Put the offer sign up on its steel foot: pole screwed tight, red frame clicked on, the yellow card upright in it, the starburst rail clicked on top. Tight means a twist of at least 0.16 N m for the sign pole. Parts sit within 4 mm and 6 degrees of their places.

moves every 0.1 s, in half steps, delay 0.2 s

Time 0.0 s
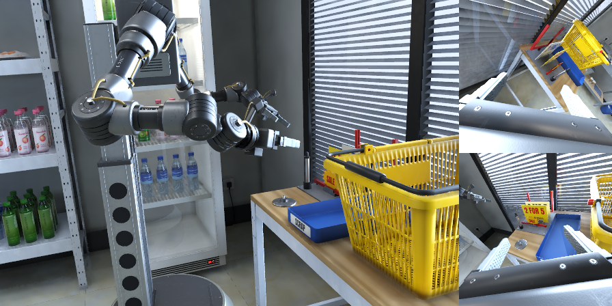C513 R531557512565530570574498433110e424528474 L557574684560548436447463423110e455548726

hold
B499500496
B498500487
B496500474
R496500498 B493500460
L500498496 B491500448
L499498496 B490501438
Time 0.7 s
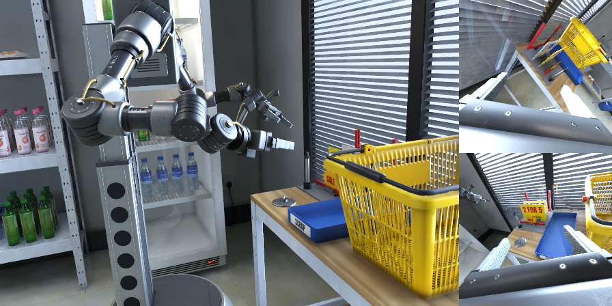C513 R525557507568530567571498429110e418528474 L559574678556548433444463426110e459548724

R498500498 B489501431
L500500498 B487501425
B487501422
R498498500 B487501421
B487501424
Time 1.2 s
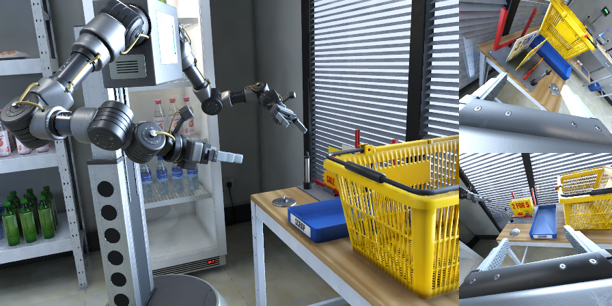C513 R491558485582530548551498414110e382528479 L566574642538548421427463442110e478548713

B487501427
B489501434
B491501443
R502500502 B492500454
R504500502 L502502502 B494500465
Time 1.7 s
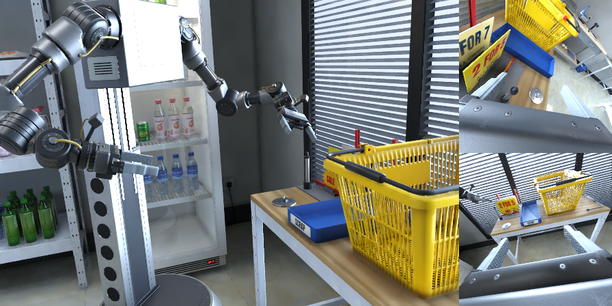C513 R449557471592530525527498404110e342528494 L563574603516548414415463463110e498548693

L501500504 B496500479
R504500500 B499500491
L501502504
R504500500 L502502502
hold
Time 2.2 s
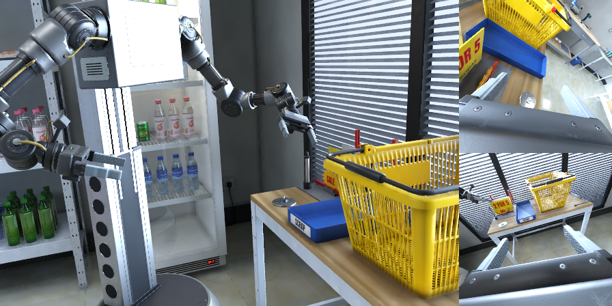C513 R435557469594530517518498402110e327528504 L560573590509548413412463471110e504548684

hold
L498498500500500502460
L502500502503494510460
L503500504505486523460
L505498507509472543460
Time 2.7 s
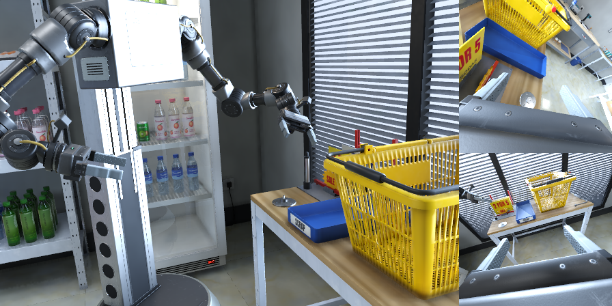C513 R435557469594530517518498402110e327528504 L560574591508549413413461469091e504548684

L505496509512460564467e527482497
L507496511517446579500e543466509
L508496515520436585500e556450519
L508496515522428585500e561444515
L508496515522424583500e565436512
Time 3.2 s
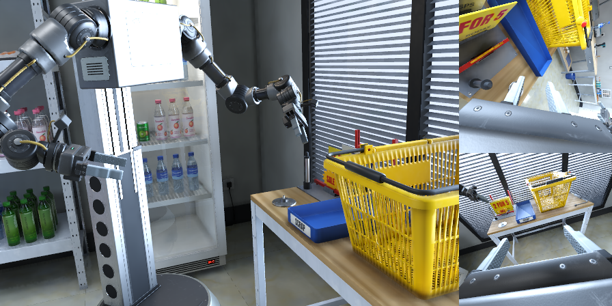C513 R435557469594530517518498402110e327528503 L561573593508564424465430438044e512542686

L508498515521420579500e565428510
L508498517521414575500e564422504
L506498517522410571500e561422495
L506498515524406567500e560420485
L506500515525404561500e557422477
